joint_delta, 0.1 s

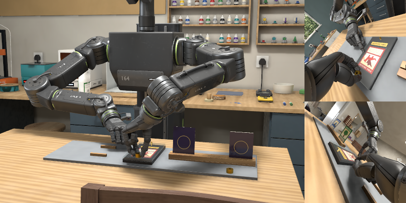R joints 59 28 -92 115 1 -47 69, 459 84 5, 32 32 -89, 63 63 45, 0, tips 28 65 79, 24 92 102, 4 34 54, -8 32 50, -19 31 46. L joints 85 37 -98 67 128 -73 -87, 553 164 37, 0 1 -100, 31 95 1, 9, tips 13 -29 103, 21 -50 105, 5 -51 104, -8 -35 47, -18 -34 43. Torso joints 678. Base. Camera 1484 536 354, -93 -33 -17, -34 94 0

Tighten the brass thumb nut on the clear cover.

R506496495497515494494500t500501500i499486504m500500500r500500501l500500500 L528447446425553421372491t501500500i500499500m500499500r500501500l500501500 T498 B500500500
